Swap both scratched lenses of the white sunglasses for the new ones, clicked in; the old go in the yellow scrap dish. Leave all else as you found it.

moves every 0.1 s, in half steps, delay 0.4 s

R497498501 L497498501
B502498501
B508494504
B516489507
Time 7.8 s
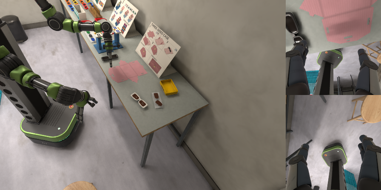C551 R430714386508600502453506412126t500425646i512574647m488574647e339652406 L447714511501600499521499402126t500575645i512426647m488426647e357654531

B524483511
B531478515
B538473518
B544469520
B548465523
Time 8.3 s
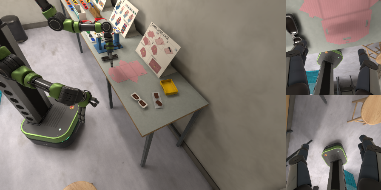C551 R434713385508600502455506411126t500425646i512574647m488574647e342651403 L450714510501600499522499402126t500575645i512426647m488426647e359654529

B552463525
B555461526
B557460527
B557460527
B556460527
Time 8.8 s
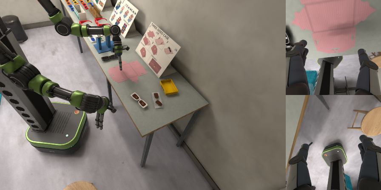C551 R461714376507600503461506408126t500425646i512574647m488574647e366651390 L467714502501600499529499404126t500575645i512426647m488426647e374654516

B554462525
L496498502 B551464524
B547467522
B542470520
B535475517
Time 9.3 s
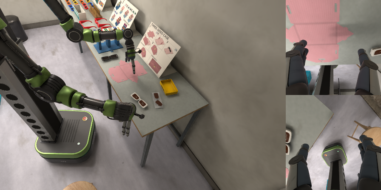C551 R497714368507600504470506405126t500425646i512574647m488574647e400651373 L491714494501600500538499408126t500575645i512426647m488426647e396654499

B528480514
B521485510
B514490506
hold
hold
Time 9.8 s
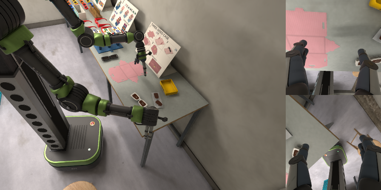C551 R524714365507600504477506403126t500425646i512574647m488574647e429652361 L509714489501600500545499411126t500575645i512426647m488426647e414654487

hold
hold
hold
hold
hold
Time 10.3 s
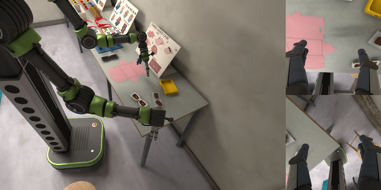C551 R530714364507600504479506402126t500425646i512574647m488574647e436652359 L513714489501600500546499411126t500575645i512426647m488426647e420654484

hold
hold
hold
hold
hold
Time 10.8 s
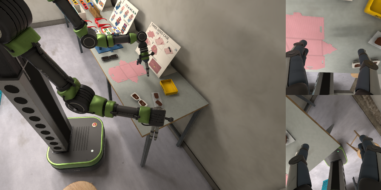C551 R530714364507600504479506402126t500425646i512574647m488574647e437651359 L513714489501600500546499411126t500575645i512426647m488426647e420654484

R500498500e504512501 L500498500e504512501
Re503522499 Le504522501
Re503532499 Le504532501
R497496501e503536499 L497496501e504536501
Re503540499 Le504540501
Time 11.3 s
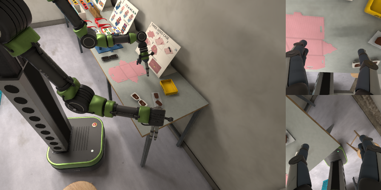C551 R530714364507600504479506402126t500425646i512574647m488574647e437652359 L513714489501600500546499411126t500575645i512426647m488426647e420654484

Re504546501 Le506546502
Re506550499 Le506550502
Re507552500 Le509552501
Re508552498 Le511552502
Re510552499 Le511552502
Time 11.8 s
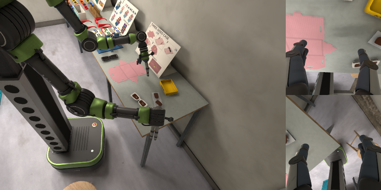C551 R530714364507600504479506402126t500425646i512574647m488574647e436658359 L513714489501600500546499411126t500575645i512426647m488426647e420660484

Re511550498 Le512550503
Re511548498 Le512548503
Re511544498 Le512544503
Re511538498 Le512538503
Re511532498 L498500499e512532503
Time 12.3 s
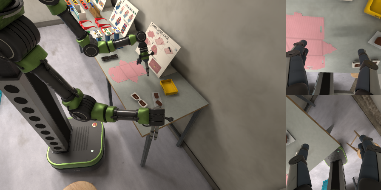C551 R530714364507600504479506402126t500425646i512574647m488574647e437668359 L513714489501600500546499411126t500575645i512426647m488426647e421670485

R497500501e510526499 Le511526502
Re508520498
hold
L497500501
hold
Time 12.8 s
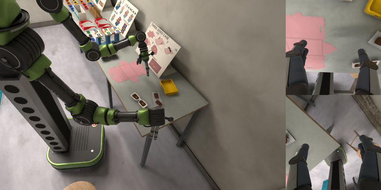C551 R530713364507600504479506402126t500425646i512574647m488574647e438677358 L513714489501600500546499411126t500575645i512426647m488426647e422679485

hold
R492504519500506500500t500507500i500493500m500493500 L493488503494500498500t500492500i500508500m500508500
R486506543502514501500t500512500i500488500m500488500 L491474506486500493500t500488500i500512500m500512500
R473512581504526501500t500511500i500489500m500489500 L485452512474500488500t500488500i500512500m500512500
R465516611506536502500t500511499i500490499m500490499 L480436516465502484500t500489500i500511500m500511500
R459520631506542502500t500511500i500489500m500489500 L478422519459502483500t500489500i500511500m500511500
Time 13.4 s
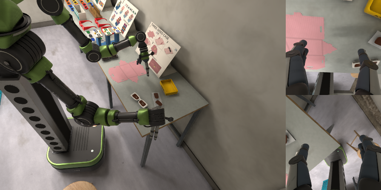C551 R530714365507600504479506402126t500425646i512574647m488574647e439680358 L513714489501600500546499411126t500575645i512426647m488426647e423682485

R457520639506544502500t500511500i500489500m500489500 L475418520454502482500t500489500i500511500m500511500
R457522639506546502500t500503500i500498500m500498500 L477416521454502482500t500489500i500511500m500511500
R457522639507546500500t500516500i500488500m500488500 L476418518453502481500t500489500i500511500m500511500
R457522639509546501500t500504500i500496500m500496500 L476418518454502479500t500489500i500511500m500511500
R459520636509544501500t500514500i500489500m500489500 L476418518454502479500t500489500i500511500m500511500
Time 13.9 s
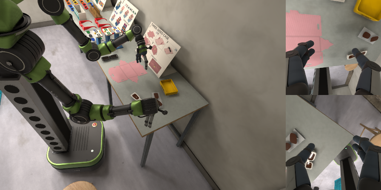C551 R524717383506600506459508409096t500443646i512556647m488556647e431684364 L510703491510597479545477413095t500557646i512445647m488445647e421683489

R463516615506538502500t500497500i500501500m500501500 L476418518455502480500t500489500i500512500m500512500
R472512590504530501500 L476418518454502482500t500488500i500512500m500512500
R482508553 L477418516454502482500t500488500i500512500m500512500
R491504525503508499500 L476418515453502481500t500496499i500503499m500503499
R496500507 L477418513453502481500t500484495i500512497m500512497
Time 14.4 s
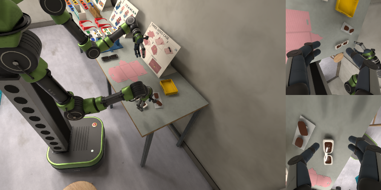C551 R516721411507599508432511427072t500456646i512545647m488545647e419688371 L506686494522583450538445426063t500541646i512460647m488460647e418683495

L477420513454502479500t500497500i500502500m500502500
L477420513455502480500t500485496i500511498m500511498
L477420513455500480500t500503502i500500501m500500501
L477420513453502481500t500492498i500508499m500508499
L477420513453502481500t500506502i500497501m500497501
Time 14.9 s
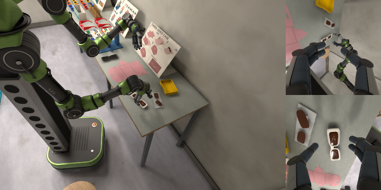C551 R513723420508599509425512435080t500451646i512548647m488548647e417688374 L502669497531560426528420447033t500524644i512474645m488474645e416683499

L477420513453502481500
L477420513453502481500i500496501m500496501
L478420512454502479500
L478420512454502479500
L478420512455502480500
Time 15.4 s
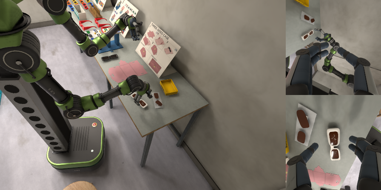C551 R513723420508599509425512435080t500451646i512548647m488548647e417688374 L498652500537529412516404476024t500520644i512479646m488479646e413683501

L479424510455502480500
L482434510462500485500
L487450506470500487500
L489468502
hold
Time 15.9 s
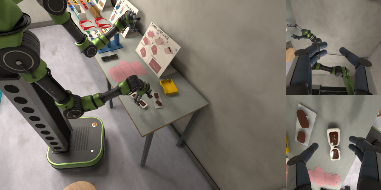C551 R513723420508599509425512435080t500451646i512548647m488548647e417688374 L494636503537494407502400507031t500525645i512476646m488476646e411684499

L497492498497500498500
hold
hold
hold
hold
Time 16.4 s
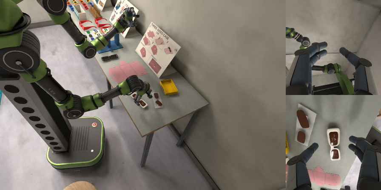C551 R513723420508599509425512435080t500451646i512548647m488548647e417688374 L492627504536477410495403523031t500525645i512476646m488476646e410685498

hold
R497498498 L496498495
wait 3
L497498498
hold
hold
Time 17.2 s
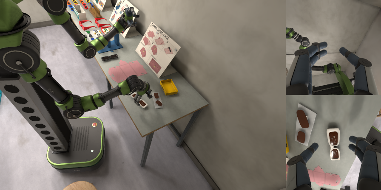C551 R513722420508599509425512435080t500451646i512548647m488548647e416688374 L492627504536476410495403523031t500525645i512476646m488476646e410685497

R498514499t500504500i500496500m500496500
R500530500502502501500
R502550501i500496500m500496500
R503560502t500504500i500496500m500496500
R501560503503502499500t500504500i500495500m500495500
R501552503t500504500
R499536502t500504500i500495500m500495500
R498518499500502500500t500505500i500495500m500495500
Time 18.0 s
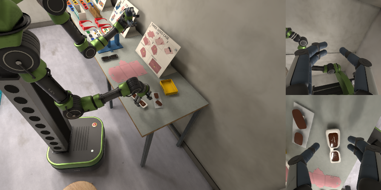C551 R513728421507599509425512435073t500455646i512544647m488544647e416689374 L491627504536476410495403523031t500525645i512476646m488476646e410685497

R498506499i500495500m500495500
Rt500505500i500495500m500495500
Rt500505500i500495500m500495500
Rt500506500i500495500m500495500
Rt500506500i500494500m500494500
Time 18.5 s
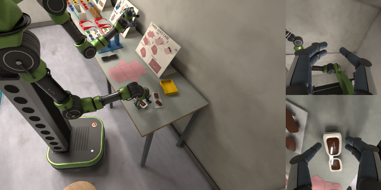C551 R514736421507599510424512436060t500461646i512538647m488538647e415689373 L491627504536476410495403523031t500525645i512476646m488476646e410685497

Rt500506500i500494500m500494500
Rt500506500i500494500m500494500
Rt500502499i500494499m500494499
Rt500514495i500489497m500489497
Rt500528489i500479493m500479493
